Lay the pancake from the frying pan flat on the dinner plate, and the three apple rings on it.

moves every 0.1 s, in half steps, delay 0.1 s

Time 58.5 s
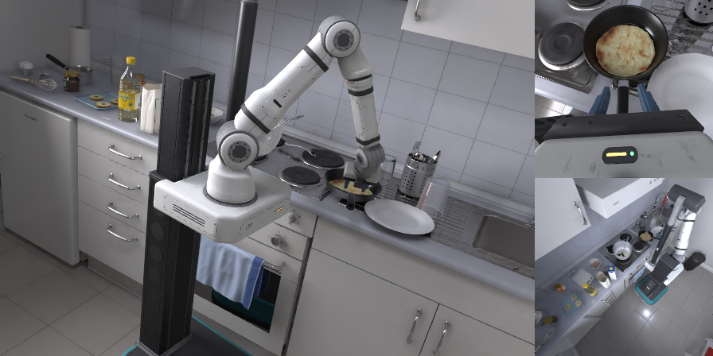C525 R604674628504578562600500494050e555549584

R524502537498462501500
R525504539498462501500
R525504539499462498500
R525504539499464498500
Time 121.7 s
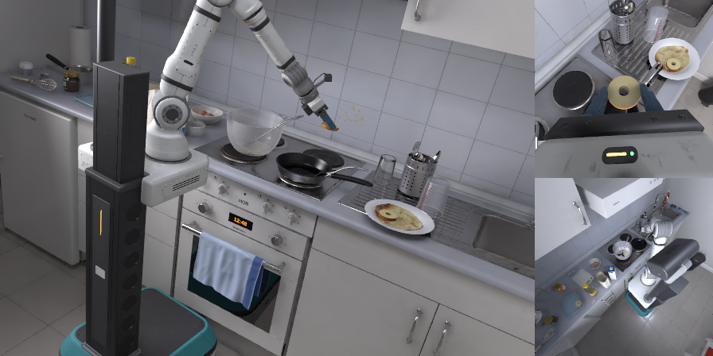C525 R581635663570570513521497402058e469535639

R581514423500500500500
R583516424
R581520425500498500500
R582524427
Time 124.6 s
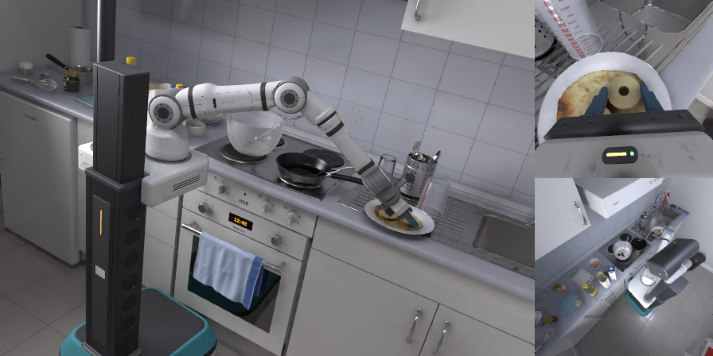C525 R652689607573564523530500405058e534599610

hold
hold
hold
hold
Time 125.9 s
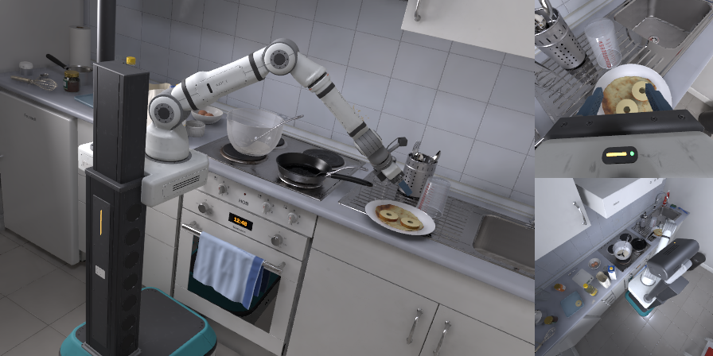C525 R639661617572566521528501404077e522573616

R437436577498502504500
R436442579500502503500
R433448578500504503500
R431452580
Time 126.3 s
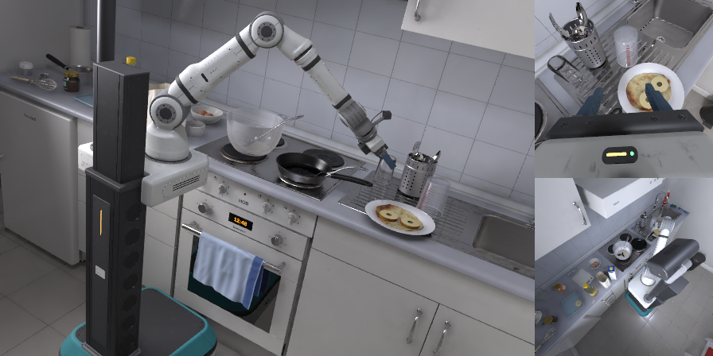C525 R625647634571567519525501403077e509557626

R428456582500502500500
R428462582500504500500
R427468584
R425472585500502500500
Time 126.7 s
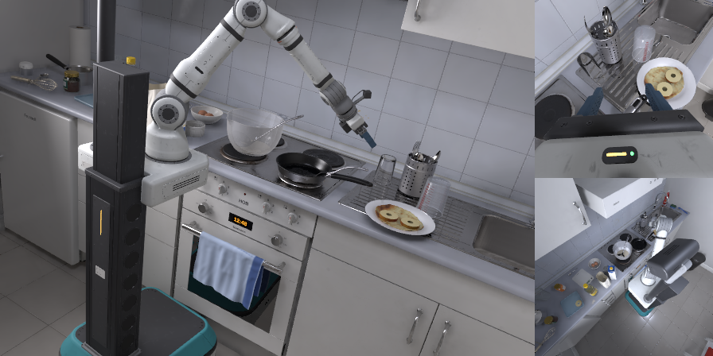C525 R610638652572567517522501403077e494546634

R425474585500504500500
R425478585499504498500
R424482586500502497500
R425486585502502499500
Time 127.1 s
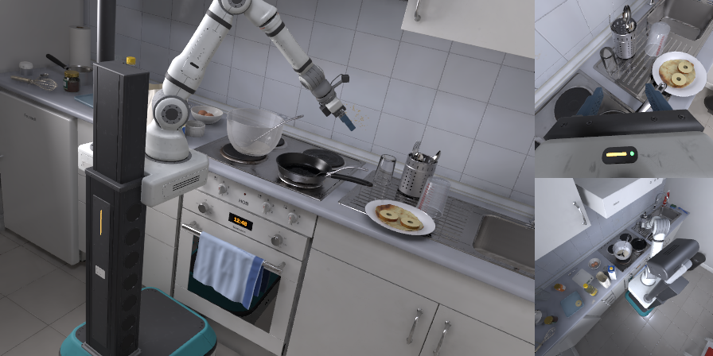C525 R591632673574566515520500402077e477538642

R425488585502502499500
R424490586500502497500
R424490586500502497500
R422490585500502497500
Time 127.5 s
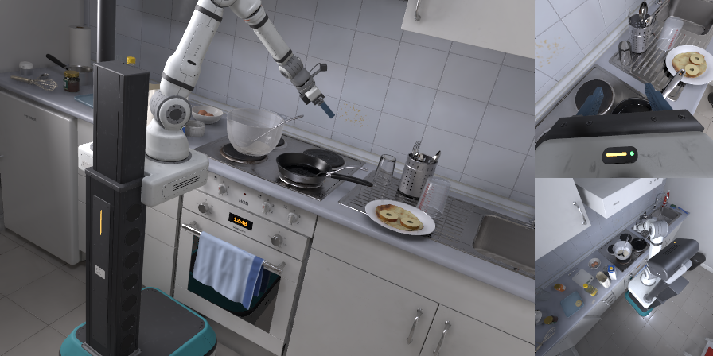C525 R577630689575565514518500402077e469535645

R420492582499502498500
R419492580499502498500
R416492580
R414494578500500500500
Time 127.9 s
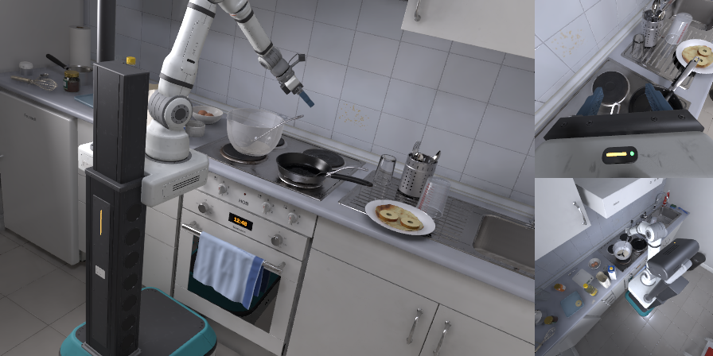C525 R556627709576563512516499401077e459534650

R413494574499500498500
R412494573499500498500
R409494572497500500500
R407494569497500500500
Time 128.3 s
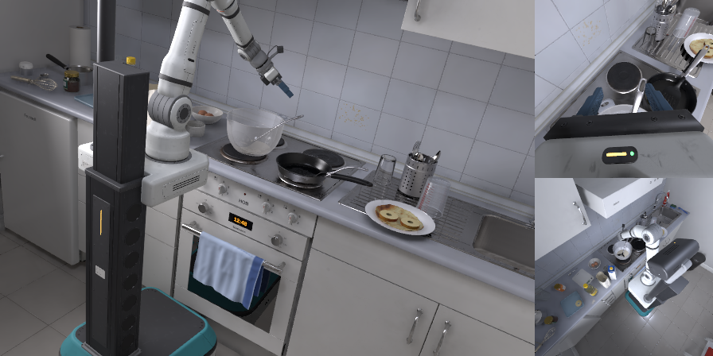C525 R539626723577563511516498401077e455534653

R406494565497498500500
R404492563497496500500
R403490562497496500500
R402490560494496500500
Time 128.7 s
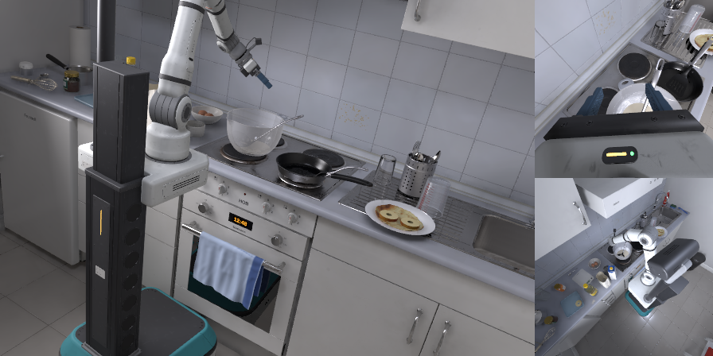C525 R518625737577562511517496402077e450535658

R400490559496496501500
R400490559496494501500
R401488556496494501500
R399488555496492501500
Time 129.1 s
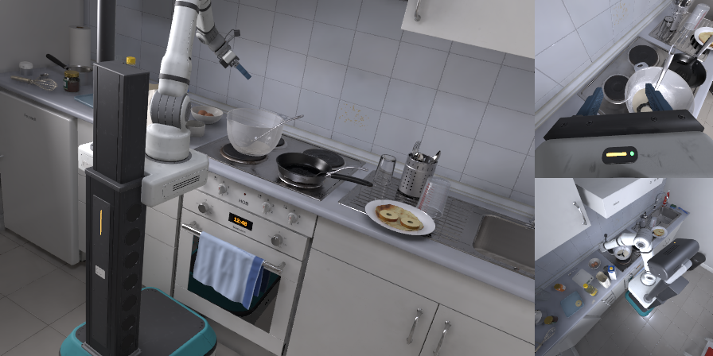C525 R493622751577563511521492403077e443537666

R398486553497492503500
R397486552497492503500
R395486550497490503500
R394486551497490503500
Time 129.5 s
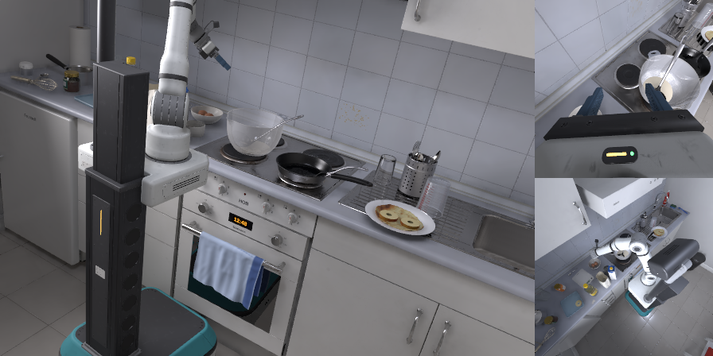C525 R470619763575564515527490404077e436539672

R394486548497488503500
R393486547497488503500
R393488544498488504500
R393490544498486504500
